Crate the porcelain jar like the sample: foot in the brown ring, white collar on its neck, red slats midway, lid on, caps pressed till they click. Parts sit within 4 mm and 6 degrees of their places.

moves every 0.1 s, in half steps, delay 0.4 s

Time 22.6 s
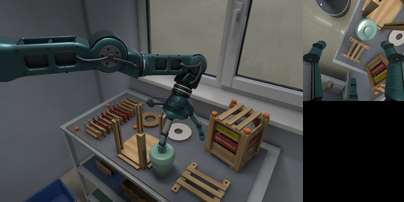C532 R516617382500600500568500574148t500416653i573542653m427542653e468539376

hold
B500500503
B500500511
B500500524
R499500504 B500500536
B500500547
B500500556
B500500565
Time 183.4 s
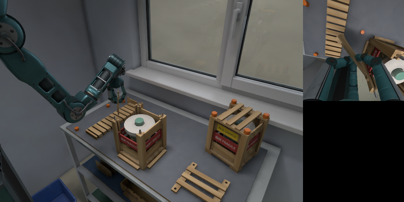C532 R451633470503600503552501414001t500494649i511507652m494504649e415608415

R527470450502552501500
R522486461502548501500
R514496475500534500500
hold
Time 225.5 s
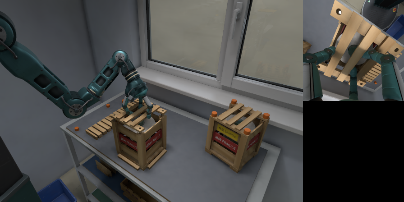C532 R479629435502600499423502564065t500443651i528516649m472516649e416605419

R498506499i493477494m506477494
Ri493477494m506477494
Ri494477494m505477494
Ri494477494m505477495
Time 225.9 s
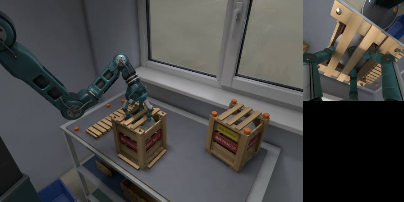C532 R479632435502600499423502564065t500443651i528516649m472516649e415606418

Ri493477494m505477495
R500502500t500533493i492485496m507485496
Rt500512499i498495499m502495499
R502500499t500499500i501500500m499500500
R503500497t500499500i501501500m499501500
R506500495t500501500
R506500495t500501500m499501500
R508500494t500498500i504502500m496502500
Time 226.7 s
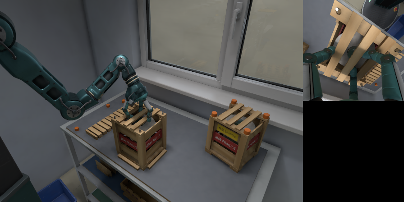C532 R479633435502600499423502564066t500441651i528516649m472516649e415606418

Rt500493501i516509502m484509502
Rt500494501i522513502m478513502
Rt500499501i522513502m477513502
Rt500504501i517510500
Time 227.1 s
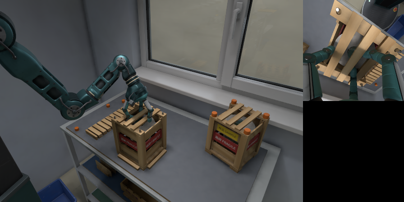C532 R479633435502600499423502564070t500439651i530517650m470517649e415606417

R497494503500498500500t500509501i498499501m502499501
R493472510500494500500t500513500i490494500m510494500
R488448521500488500500t500515500i490494500
R477436551498472501500t500510500i490494500m510494500
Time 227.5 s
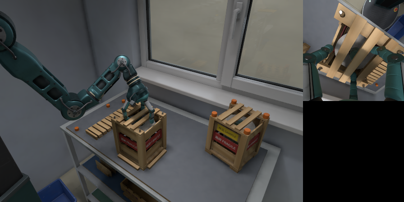C532 R481633434502600499424502564106t500434652i551530652m449529652e415606417

R465444584495454503500t500504500i490494500m510494500
R459464611494446505500t500503500i490494500m510494500
R458486623494446505500t500508500i489494500m510494500
R462516624494446505500t500512500i489494500m511494500
